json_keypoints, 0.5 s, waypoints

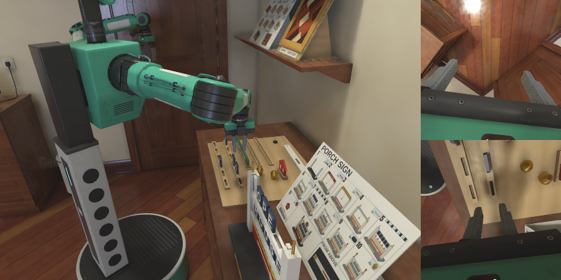R 356 -458 175, 0 0 -100, 82 -58 0, 28. L 477 375 434, 0 0 -100, 0 100 0, 110. Base. Camera -369 -1130 705, 58 68 -44, 74 -67 -5
{"right": {"points": [356.1, -458.1, 294.7, 336.0, -444.2, 174.8, 375.1, -471.9, 174.6]}, "left": {"points": [477.2, 375.4, 554.0, 477.0, 440.4, 434.0, 477.0, 310.4, 434.0]}, "base": [0.0, 0.0, 0.000]}

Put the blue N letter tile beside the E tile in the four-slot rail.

{"right": {"points": [436.2, -347.4, 215.7, 416.7, -333.4, 95.7, 455.8, -361.0, 95.7]}, "left": {"points": [476.9, 376.0, 553.7, 476.7, 441.0, 433.7, 476.7, 311.0, 433.7]}}
